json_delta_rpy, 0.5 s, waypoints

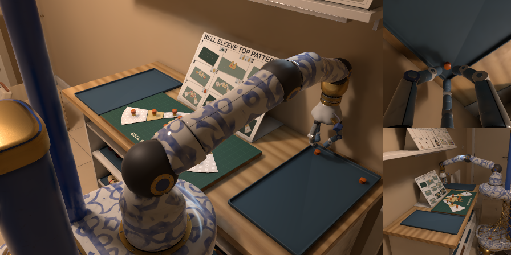R 696 -27 51, 0 -1 -100, -34 94 -1, 24, tips 0 -20 146, 17 10 147, -17 10 146. Base. Camera -204 -431 693, 54 63 -55, 76 -65 0

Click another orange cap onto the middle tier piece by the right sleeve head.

{"arm": {"position": {"x": -1.9, "y": -0.8, "z": -17.8}, "rotation": {"roll": -0.7, "pitch": 0.0, "yaw": 0.0}, "index": {"index_x": -0.3, "index_y": -0.2, "index_z": -0.6}, "middle": {"middle_x": 0.9, "middle_y": -0.6, "middle_z": -0.6}}, "base": {"forward": 0.0, "left": -0.4, "turn_left": 0.0}}
